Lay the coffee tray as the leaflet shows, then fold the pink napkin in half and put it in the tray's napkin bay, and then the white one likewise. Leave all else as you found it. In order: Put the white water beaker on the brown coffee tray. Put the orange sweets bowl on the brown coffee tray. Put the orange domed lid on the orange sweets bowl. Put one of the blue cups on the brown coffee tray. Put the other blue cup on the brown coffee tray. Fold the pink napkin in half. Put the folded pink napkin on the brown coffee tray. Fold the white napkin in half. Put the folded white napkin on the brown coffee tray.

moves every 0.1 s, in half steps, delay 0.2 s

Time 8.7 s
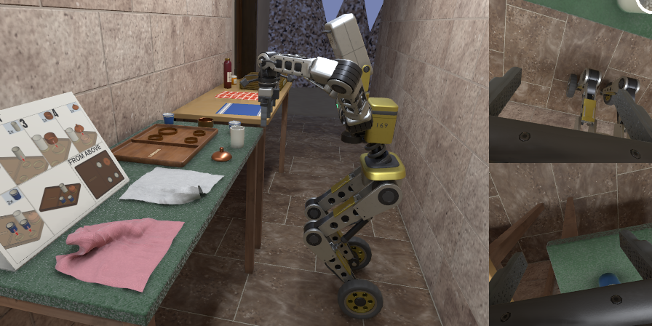C523 R534597637500600500481500402110e570553698 L522590559500600500519500598110e577542513

hold
R500496500 L500496500
R500486500e500486500 L500486500e500486500
R500470500e500470500 L500470500e500470500
R500458500e500458500 L500458500e500458500
R500448500e502454498 L500448500e500454502
R500448500e502454498 L500450500e500454502
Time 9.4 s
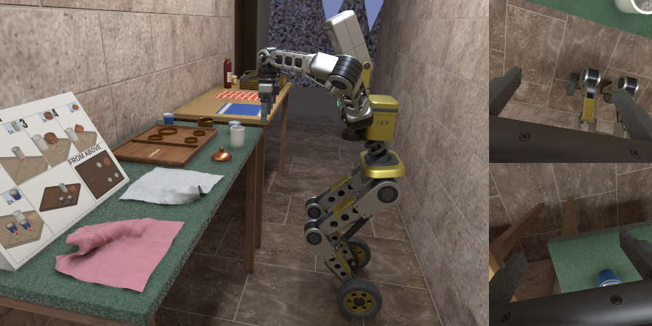C523 R534591637500600500481500402110e570548698 L522584559500600500519500598110e578536513

R500456500e500458500 L500456500e500458500
R500458500e500458500 L500458500e500458500
R500460500e500458500 L500458500e500458500
R500460500e500458500 L500460500e500458500
R500462500e500460500 L500460500e500458500
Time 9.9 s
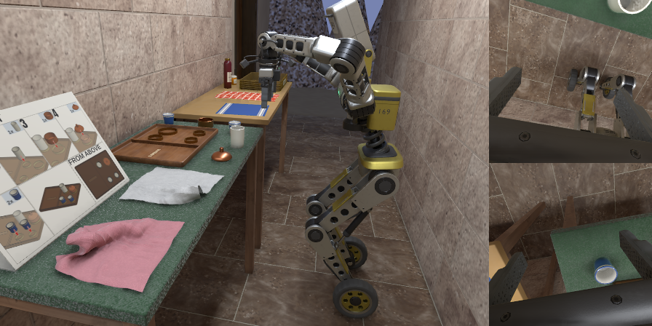C523 R534578637500600500481500402110e570536698 L522571559500600500519500598110e578524514

R500462500e500460500 L500460500e500460500
R500462500e500462500 L500462500e500460500
R500462500e500462500 L500464500e500462500
R500468500e498464502 L500470500e498464498
R500482500e498474502 L500482500e498474496
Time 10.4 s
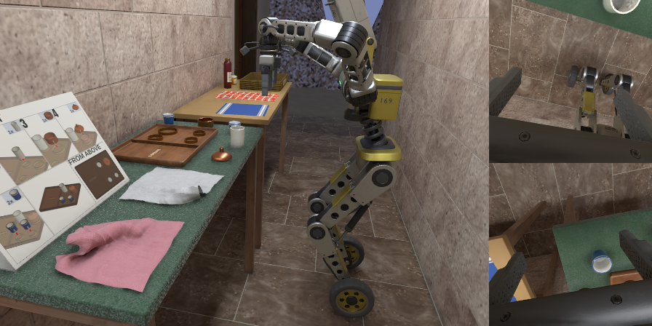C523 R534568637500600500481500402110e570527698 L522562559500600500519500598110e578516514

hold
hold
hold
hold
hold
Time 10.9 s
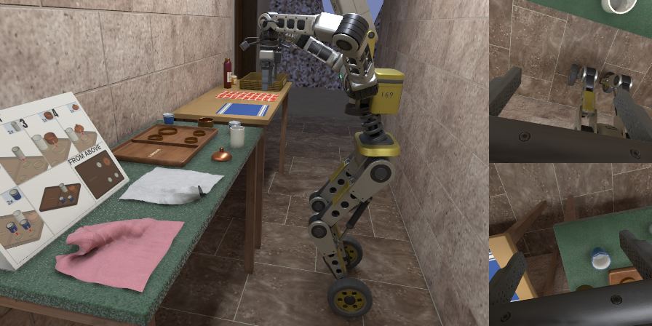C523 R534565637500600500481500402110e570522698 L522559559500600500519500598110e577510513

L500498500
L500498498
L502496496502498500500
L502494492502498502500
L502492490504496502500e514500491
L504490488506496504500e518498491
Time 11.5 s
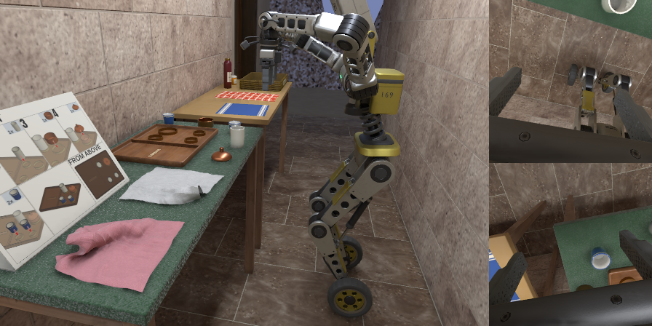C523 R534565637500600500481500402110e570522698 L522558558500600501518499598110e578511513

L505486486506496504500e522502487
L507486482506494504500e521504485
L505484480508494504500e525506483
L507484480510494504500e527508481
L509482478512492506500e531510479
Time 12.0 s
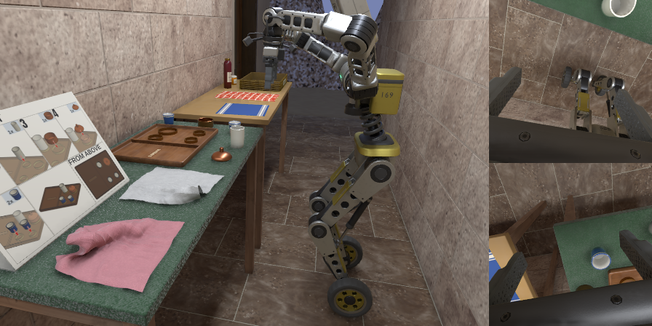C523 R534565637500600500481500402110e570522698 L523555554497600506514495599110e583511510

L511482478514492505500e533512477
L511482478514492505500e533516477
L511482478516494505500e533520477
L513484478518494507500e535524475
L515484479520494507500e535528475
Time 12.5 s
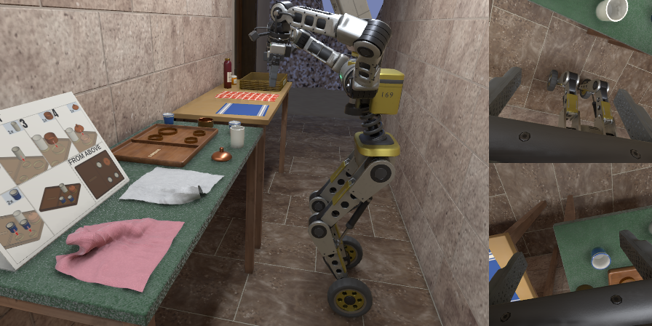C523 R534565637500600500481500402110e570522698 L526550548490597520507481598110e592515502

L515484483520496507500e531532475
L513486486522498507500e527536475
L514486489524500507500e525538477
L514488493524502507500e525542477
L514488497524502507500e517544479
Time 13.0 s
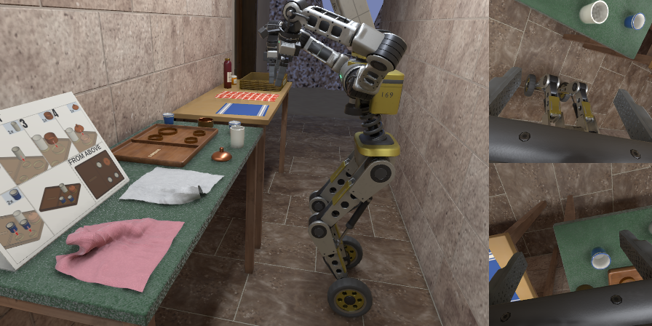C523 R534565637500600500481500402110e570522698 L530546543482590540506461592110e601525495

L512486504526504509500e511546482
L510486508526508509500e505548484
L510486512526510509500e499550486
L511484518526512509500
L511480524526514509500
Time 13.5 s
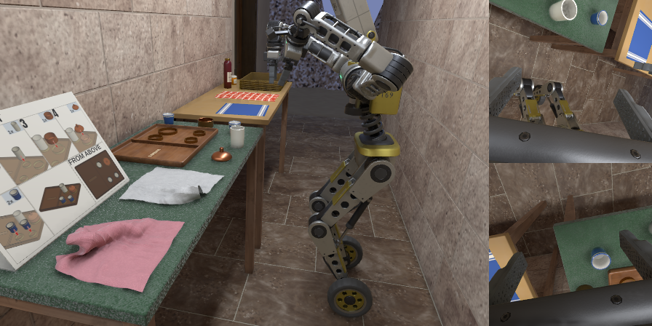C523 R534565637500600500481500402110e570522698 L533542544479578559514442581110e604535491

L509478530524518509500e482546493
L509480532522518509500e472546495
L507486532518518505500e468538499
L505494532512516502500e466528501
L501502532508512498500e464524503
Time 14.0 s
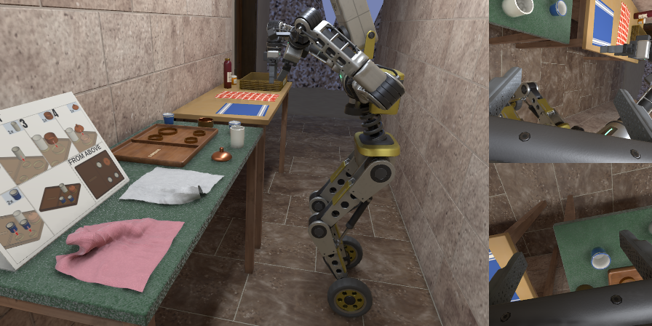C523 R534565637500600500481500402110e570522698 L536537552484559579531427561110e598549489

L497512528502508492500e464520507
L493526522495502482500e464514507
Re502496502 L491536518489496476500e468504509
Re502500500 L489540516483492475500e470498509
L491540516479492475500e466494513
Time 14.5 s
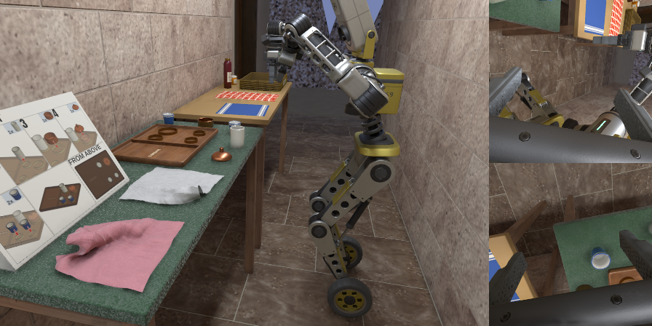C523 R534565637500600500481500402110e570522698 L535541558494559580527424558110e590554490

L491540518477490473500e466488513
Re502496500 L491536516475490477500e470482511
L492532510475490481500e476476513
L494528506475488483500e476476513
L494524502473486485500e482476511
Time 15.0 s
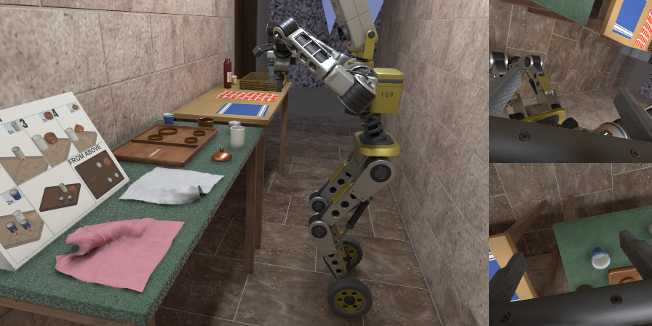C523 R534565637500600500481500402110e570521698 L533551563503576565504435576110e581550494

L494524498472486487500e484472511
L494520494474484489500e488470510
L494518490474482491500e494470508
L495514486474482493500e496470508
L495512482474482493500e496472508
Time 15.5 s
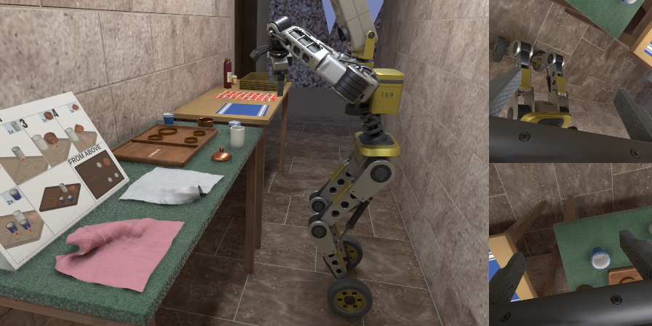C523 R534565637500600500481500402110e570521698 L531557562505589545486456589110e577543497

L495510480474480495500e500470508
L495506478476480497500e502470508
L497504476478480497500e504474506
L497502474480480497500e506474506
L497502474480482499500e508474506
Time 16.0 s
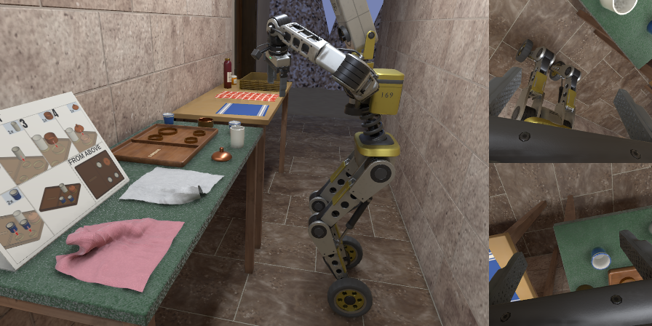C523 R534565637500600500481500402110e570521698 L530560556503597524467478592110e577535499

L499500474482482501500e510476504
L501498476484484501500e510480504
L499498478486486501500e508482504
L499498480488486500500e508484504
L501496480490488500500e508486502
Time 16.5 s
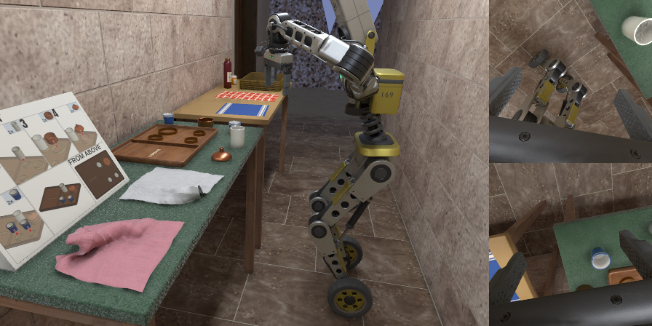C523 R534565637500600500481500402110e570521698 L530560550501600510454492588110e579530499

L501498482490490500500e506490502
L499498486492492500500e504492502
L500498492494494500500e504492502
L500498494498496500500e504494502
hold
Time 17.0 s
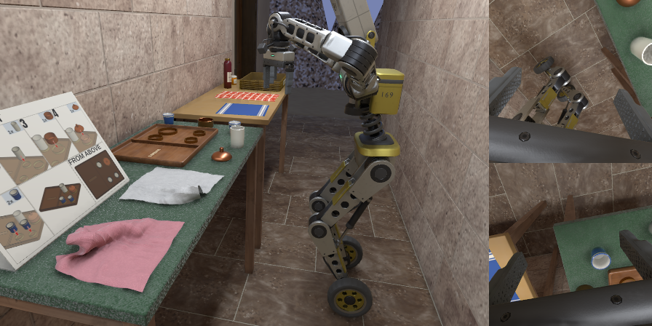C523 R534565637500600500481500402110e570521698 L530559546500600500445500583110e581526500

L500500500500498500500
hold
hold
hold
B501500502
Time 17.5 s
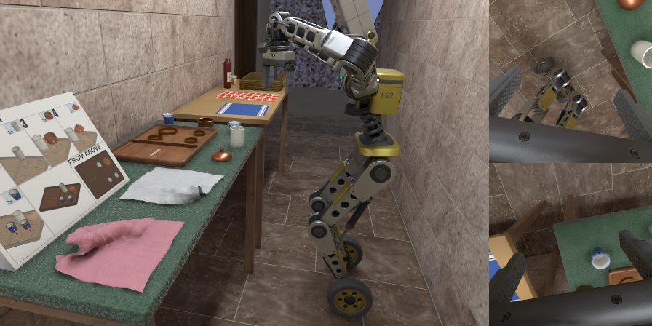C523 R534565637500600500481500402110e570521698 L530559545500600500444500583110e582526500

B502500508
B505500518
B508500529
L500502498 B511500539
B514501548
R500500498 L502500498 B516501556
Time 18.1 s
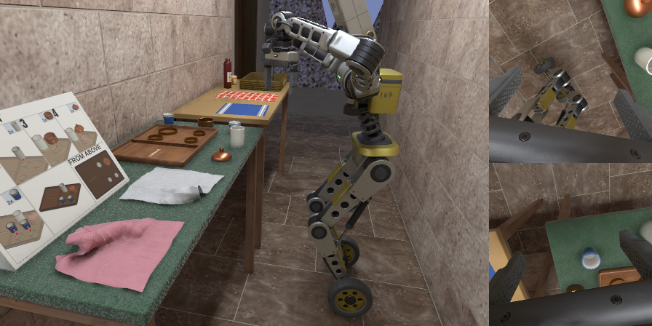C523 R529565629500600500489500401110e561521693 L532559538500600500437500578110e588526497

B518501563
R500500498 B519501569
B520502574
L500500498 B521502577
L502500498 B522501579
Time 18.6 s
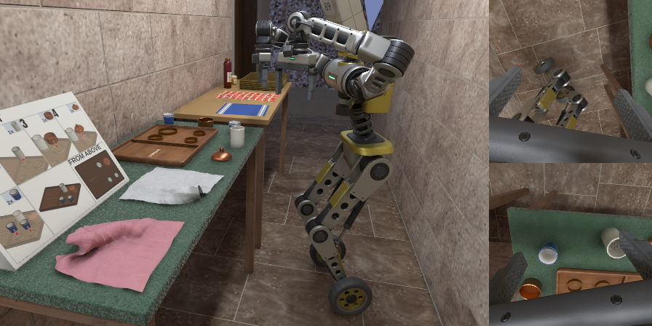C523 R519565604500600500513500401110e534521674 L544559516500600500420500560110e608526490

B523501580
B523502580
B522502578
B520502575
B519501570
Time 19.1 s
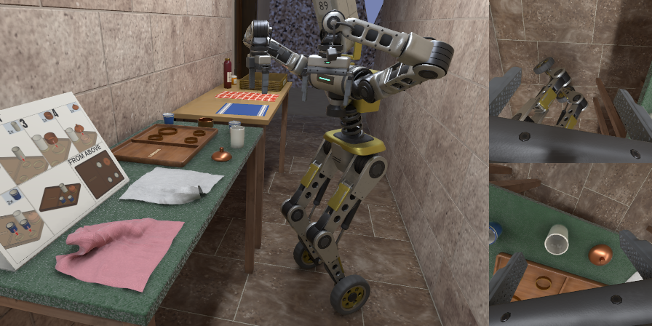C523 R515565571500600500542500409110e509521643 L565559495500600500406500534110e634526489

B518501564
B516501557
L498500500 B514501549
B511500540
B509500531
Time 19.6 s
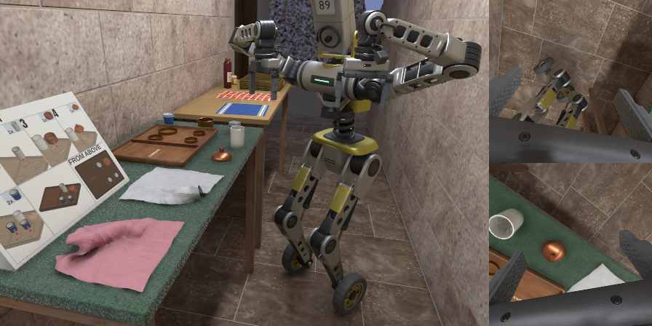C523 R519565546500600500562500421110e496521614 L585559484500600500401500512110e653526494

B506500521
R500500502 B503500511
R498500502 L498500500
hold
hold
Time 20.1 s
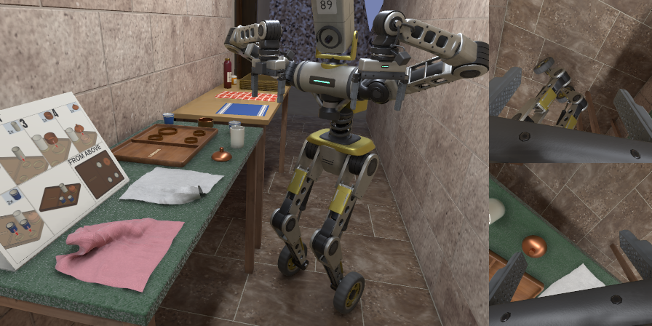C523 R521565539500600500567500426110e494521605 L592559481500600500400500505110e659526496

R500500500
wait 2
R498502502
R492510512502500498500
R483520529504500496492
R468536549504500496500
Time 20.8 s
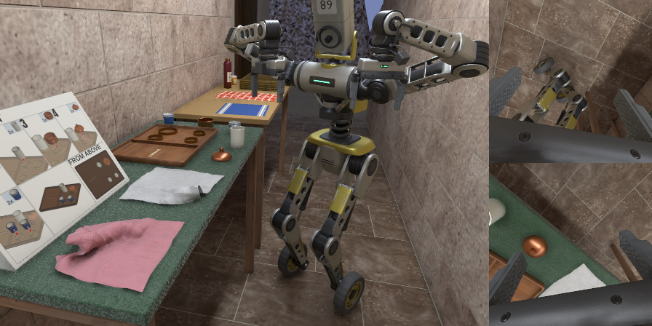C523 R521565540500600500567500426110e494521606 L591559481500600500400500505110e659526496

R456548568506500494488
R449558580508500492500
R445562586510500490494e461540583
R445562588510500490500e469538585
R445562588510500492494
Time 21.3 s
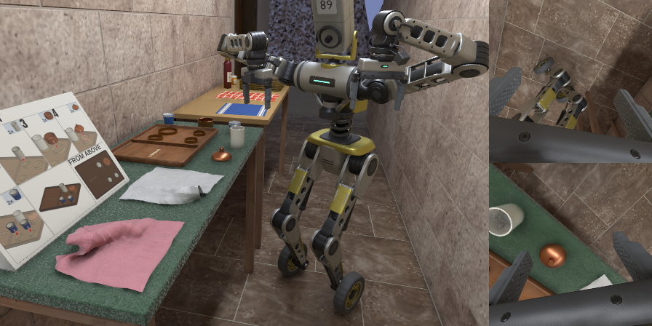C523 R510577556506600505567500426090e482531624 L591559481500600500400500505110e659526496

R447558582510500492500
R455552574508500492500
R466540555506500494500
R477526535
R489512516502500500500
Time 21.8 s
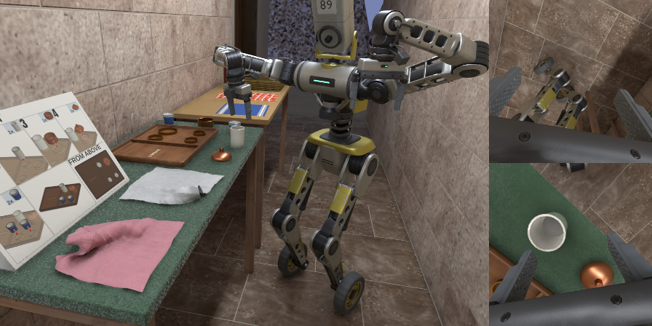C523 R497593578515598512567499426084e478542644 L591559481500600500400500505110e659526496

R496502506502500500500
hold
hold
R500516502
R500534506
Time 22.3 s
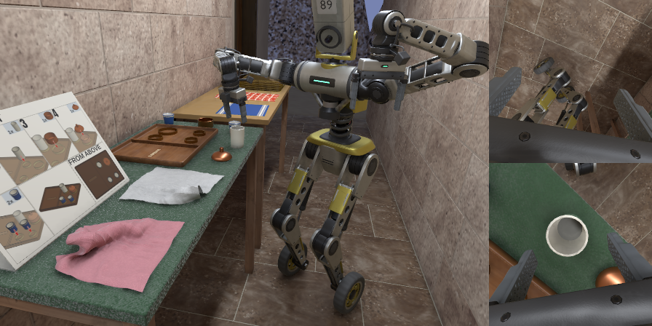C523 R494595582515598514567500426084e478543646 L591559481500600500400500505110e659526496

R502550510
R504556510e498516508
R506550508
R506538506
R504522502
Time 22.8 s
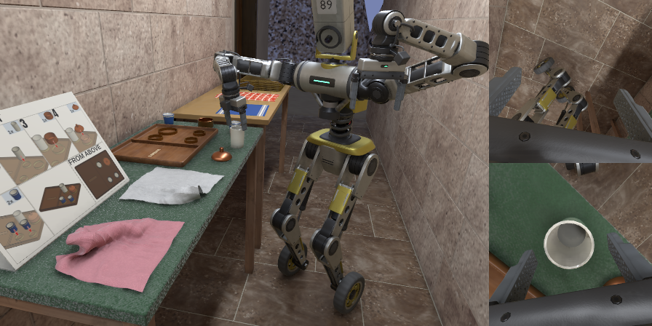C523 R495605583516598514567500426084e478546647 L591559481500600500400500505110e659526496

R500506500
hold
R500498500500500500466
R500500500
hold
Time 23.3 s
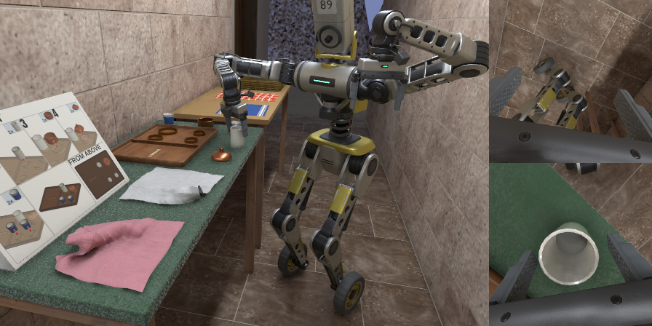C523 R496610584515598514567500426084e478548647 L591559481500600500400500505110e659526496

hold
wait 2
R500480500500500500490
R498460502500502500500
R486450503500516502500
R474454503500532500500
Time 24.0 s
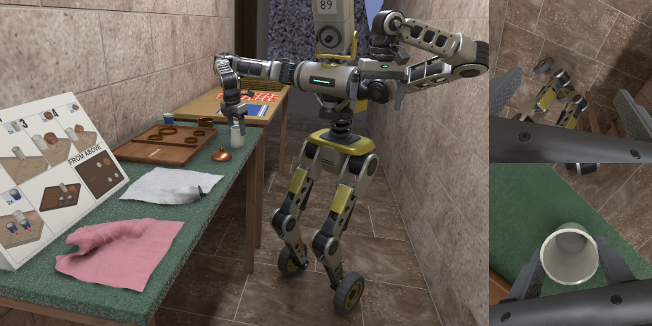C523 R496607584516598514567500426056e478547648 L591559481500600500400500505110e659526496

R464470503500550500500
R458486504500564500500e507492528
R452494504500570500500
R450494504500570500500
R448494506500570500500
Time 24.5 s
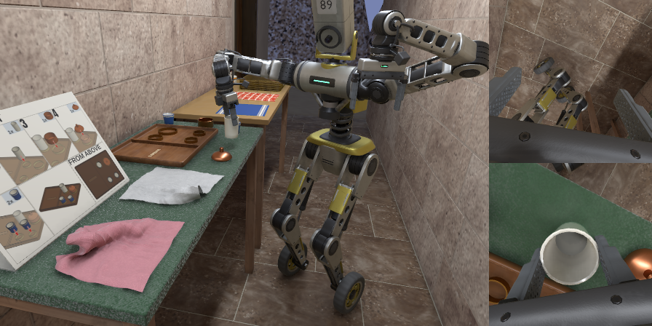C523 R487599585520598506531500405056e479545654 L591559481500600500400500505110e659526496

R448494506500572502500
R448494506500572502500
R448494504500570500500
R446496506500570500500
R446496506500570500500e505498514
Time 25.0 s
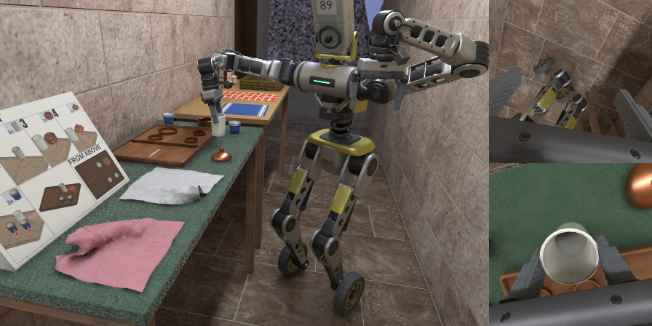C523 R475598586520598494471500404056e481546660 L591559481500600500400500505110e659526496

R446494506500572500500e504494512
R446494506500572502500e504494510
R446494506500570502500
R446494506500570500500
R444494508500572500500
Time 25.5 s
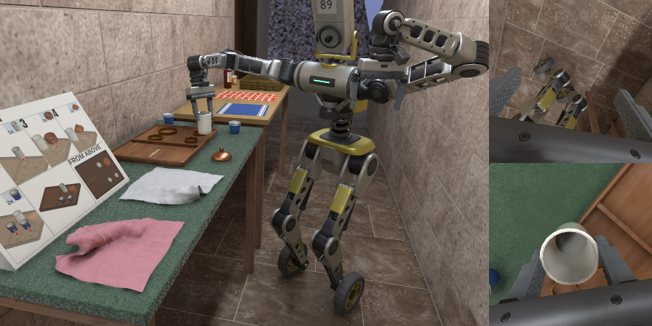C523 R459596588510598483415500448056e482546664 L591559481500600500400500505110e659526496

R444494508500572502500
R444494508500570502500
R446494508500570500500
R446494510498572500500e498490490
R444494510500572502500e497488486
